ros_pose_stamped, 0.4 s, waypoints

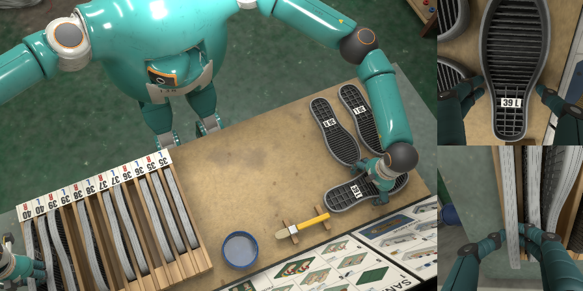R 498 -532 128, 12 -8 -99, 5 100 -8, 5, tips 0 -11 144, 12 11 145, -12 12 145. L 595 383 32, -1 -1 -100, 100 0 -1, 87, tips 0 53 145, 12 -51 147, -12 -52 147. Base. Camera 727 -110 1118, -35 13 -93, 38 92 -2
right_pose: {position: {x: 0.4976, y: -0.5321, z: 0.1283}, orientation: {x: 0.025, y: 0.997, z: -0.040, w: 0.062}}
right_gripper: {position: 0.0054}
right_thumb: {thumb_x: 0.0000, thumb_y: -0.0110, thumb_z: 0.1439}
right_index: {index_x: 0.0115, index_y: 0.0112, index_z: 0.1454}
right_middle: {middle_x: -0.0115, middle_y: 0.0116, middle_z: 0.1448}
left_pose: {position: {x: 0.5947, y: 0.3831, z: 0.0324}, orientation: {x: 0.708, y: 0.706, z: -0.006, w: 0.002}}
left_gripper: {position: 0.0871}
left_thumb: {thumb_x: 0.0000, thumb_y: 0.0526, thumb_z: 0.1453}
left_index: {index_x: 0.0115, index_y: -0.0513, index_z: 0.1468}
left_middle: {middle_x: -0.0115, middle_y: -0.0519, middle_z: 0.1470}
base: {forward: 0.0000, left: 0.0000, turn_left: 0.000}

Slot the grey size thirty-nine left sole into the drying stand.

right_pose: {position: {x: 0.4975, y: -0.5319, z: 0.1291}, orientation: {x: 0.022, y: 0.997, z: -0.038, w: 0.062}}
right_gripper: {position: 0.0002}
right_thumb: {thumb_x: 0.0000, thumb_y: -0.0116, thumb_z: 0.1435}
right_index: {index_x: 0.0115, index_y: 0.0113, index_z: 0.1454}
right_middle: {middle_x: -0.0115, middle_y: 0.0117, middle_z: 0.1449}
left_pose: {position: {x: 0.5947, y: 0.3831, z: 0.0313}, orientation: {x: 0.712, y: 0.703, z: -0.007, w: -0.001}}
left_gripper: {position: 0.0644}
left_thumb: {thumb_x: 0.0000, thumb_y: 0.0406, thumb_z: 0.1453}
left_index: {index_x: 0.0115, index_y: -0.0393, index_z: 0.1468}
left_middle: {middle_x: -0.0115, middle_y: -0.0404, middle_z: 0.1470}
base: {forward: -0.0003, left: -0.0002, turn_left: 0.000}
